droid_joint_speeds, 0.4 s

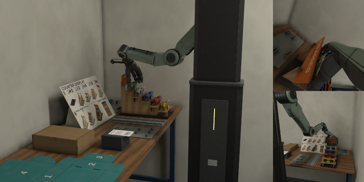R joints -79 37 63 -39 -98 72, 328 586 206, 1 -14 -99, 100 -4 2, 115, tips 21 -20 143, 27 135 144, 5 127 147, -16 127 145. Torso joints 802. Base. Camera -1875 -138 656, 93 30 -21, 30 -95 -1

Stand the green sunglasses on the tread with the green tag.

[-0.01, -0.02, -0.04, -0.01, 0.05, 0.05, 0.00, -0.004, 0.001, 0.000, 0.000, 0.000, 0.000, 0.000, 0.000, 0.000, 0.000, 0.000, 0.000, 0.000, 0.000, 0.000, 0.000]
